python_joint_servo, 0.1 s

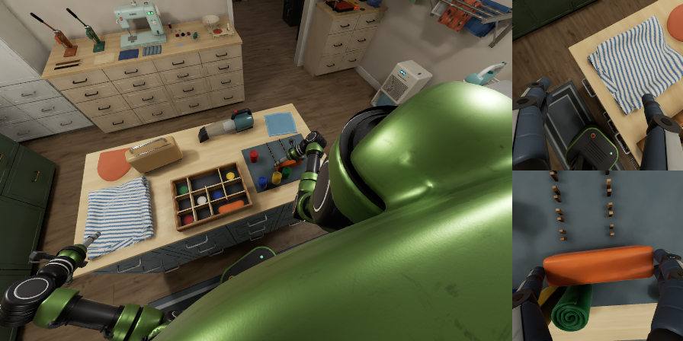R joints 50 10 78 41 -101 53, 444 -508 62, 25 -6 -97, -26 -97 -1, 126, tips 0 -84 139, 12 83 141, -12 85 140. L joints 38 -6 124 40 -88 89, 467 433 245, 40 32 -86, 63 -77 1, 126, tips 0 75 145, 12 -74 147, -12 -74 147. Torso joints 818. Base. Head -34 60. Camera 90 -40 933, 41 -28 -87, -56 -83 0
right.servo_j([0.870, 0.183, 1.365, 0.715, -1.764, 0.930])
right.gripper.move(0.126)
right.move_thumb(0.000, -0.084, 0.139)
right.move_index(0.012, 0.083, 0.141)
right.move_middle(-0.012, 0.085, 0.140)
left.servo_j([0.670, -0.102, 2.164, 0.699, -1.528, 1.559])
left.gripper.move(0.126)
left.move_thumb(0.000, 0.075, 0.145)
left.move_index(0.012, -0.074, 0.147)
left.move_middle(-0.012, -0.074, 0.147)
torso.move(0.818)
base.move(0.000, 0.000, 0.000)
head.move(-0.595, 1.051)

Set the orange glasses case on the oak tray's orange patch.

right.servo_j([0.836, 0.175, 1.494, 0.737, -1.831, 1.038])
right.move_thumb(0.000, -0.055, 0.149)
right.move_index(0.012, 0.060, 0.149)
right.move_middle(-0.012, 0.060, 0.149)
left.servo_j([0.672, -0.102, 2.163, 0.701, -1.528, 1.557])
head.move(-0.593, 1.051)
